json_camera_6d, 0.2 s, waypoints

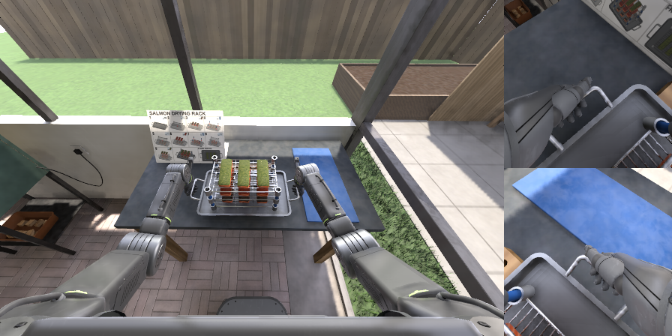R 177 91 820, -62 32 72, 79 26 56, 0, tips 51 81 66, 19 67 86, 4 60 87, -11 57 83, -27 56 74. L -246 90 822, 62 33 71, 79 -25 -56, 0, tips 52 -81 67, 19 -67 86, 4 -59 86, -11 -57 83, -27 -56 74. Base. Head 0 49. Camera 755, 0 -65 -76
{"right": {"position": [0.177, 0.091, 0.820], "rotation": [0.007, -0.910, 0.416, 0.788, 0.261, 0.557], "gripper": 0.000, "thumb": [0.051, 0.081, 0.066], "index": [0.019, 0.067, 0.086], "middle": [0.004, 0.060, 0.087], "ring": [-0.011, 0.057, 0.083], "little": [-0.027, 0.056, 0.074]}, "left": {"position": [-0.246, 0.090, 0.822], "rotation": [0.005, -0.908, 0.419, 0.786, -0.255, -0.563], "gripper": 0.000, "thumb": [0.052, -0.081, 0.067], "index": [0.019, -0.067, 0.086], "middle": [0.004, -0.059, 0.086], "ring": [-0.011, -0.057, 0.083], "little": [-0.027, -0.056, 0.074]}, "base": [0.000, 0.000, 0.000], "head": [-0.001, 0.849]}

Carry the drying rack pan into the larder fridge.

{"right": {"position": [0.177, 0.090, 0.813], "rotation": [0.002, -0.916, 0.402, 0.801, 0.242, 0.548], "gripper": 0.000, "thumb": [0.051, 0.082, 0.067], "index": [0.020, 0.062, 0.084], "middle": [0.004, 0.060, 0.087], "ring": [-0.011, 0.057, 0.083], "little": [-0.026, 0.054, 0.074]}, "left": {"position": [-0.248, 0.089, 0.815], "rotation": [0.011, -0.911, 0.413, 0.801, -0.239, -0.549], "gripper": 0.000, "thumb": [0.053, -0.081, 0.067], "index": [0.020, -0.064, 0.084], "middle": [0.004, -0.059, 0.087], "ring": [-0.011, -0.057, 0.083], "little": [-0.026, -0.054, 0.073]}, "base": [-0.057, 0.022, 0.007], "head": [0.000, 0.849]}
